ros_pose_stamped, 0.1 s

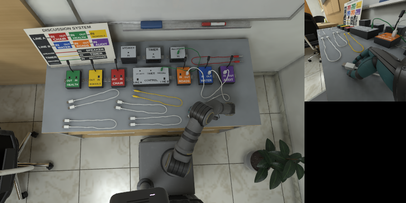R 329 -128 11, -44 60 -67, 81 58 0, 15, tips 13 20 104, 13 59 105, 5 37 62. Base. Camera 113 136 1280, 23 -2 -97, -4 -100 2
pose: {position: {x: 0.3288, y: -0.1278, z: 0.0108}, orientation: {x: -0.417, y: -0.812, z: -0.184, w: 0.364}}
gripper: {position: 0.0153}
thumb: {thumb_x: 0.0129, thumb_y: 0.0201, thumb_z: 0.1040}
index: {index_x: 0.0131, index_y: 0.0589, index_z: 0.1053}
middle: {middle_x: 0.0054, middle_y: 0.0370, middle_z: 0.0619}
base: {forward: 0.0000, left: 0.0000, turn_left: 0.000}

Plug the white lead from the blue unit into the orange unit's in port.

pose: {position: {x: 0.3288, y: -0.1275, z: 0.0100}, orientation: {x: -0.417, y: -0.812, z: -0.184, w: 0.364}}
gripper: {position: 0.0129}
thumb: {thumb_x: 0.0129, thumb_y: 0.0226, thumb_z: 0.1035}
index: {index_x: 0.0131, index_y: 0.0552, index_z: 0.1047}
middle: {middle_x: 0.0054, middle_y: 0.0371, middle_z: 0.0621}
base: {forward: 0.0000, left: 0.0002, turn_left: 0.000}
